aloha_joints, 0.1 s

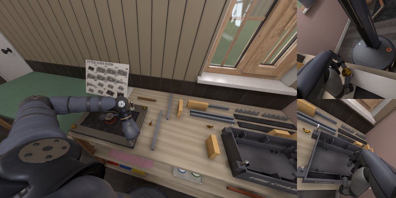R joints 6 73 3 132 55 -83 48, 440 -361 181, 0 0 -100, 99 -16 0, 18, tips 17 24 106, 17 70 107, 7 44 74, -10 40 66, -21 39 60. L joints 50 75 -72 122 108 -72 -85, 302 248 54, 0 0 -100, 55 83 0, 11, tips 17 -29 107, 18 -64 108, 6 -45 62, -11 -42 56, -22 -42 51. Torso joints 660. Base. Head 28 42. Camera 124 39 598, 66 35 -67, 47 -88 0
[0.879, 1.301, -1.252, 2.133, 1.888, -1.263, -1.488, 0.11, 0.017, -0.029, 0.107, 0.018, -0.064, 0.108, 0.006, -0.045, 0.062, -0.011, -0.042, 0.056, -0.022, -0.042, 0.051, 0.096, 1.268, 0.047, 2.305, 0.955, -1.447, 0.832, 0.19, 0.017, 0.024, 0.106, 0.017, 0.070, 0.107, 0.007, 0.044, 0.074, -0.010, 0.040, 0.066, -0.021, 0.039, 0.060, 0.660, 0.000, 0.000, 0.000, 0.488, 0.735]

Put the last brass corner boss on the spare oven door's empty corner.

[0.874, 1.298, -1.254, 2.129, 1.884, -1.259, -1.491, 0.00, 0.017, -0.032, 0.105, 0.019, -0.058, 0.106, 0.006, -0.044, 0.063, -0.011, -0.042, 0.056, -0.021, -0.041, 0.052, 0.096, 1.268, 0.047, 2.305, 0.955, -1.447, 0.832, 0.18, 0.016, 0.024, 0.107, 0.017, 0.069, 0.107, 0.007, 0.043, 0.074, -0.010, 0.040, 0.066, -0.021, 0.039, 0.060, 0.660, 0.000, 0.000, 0.000, 0.486, 0.735]
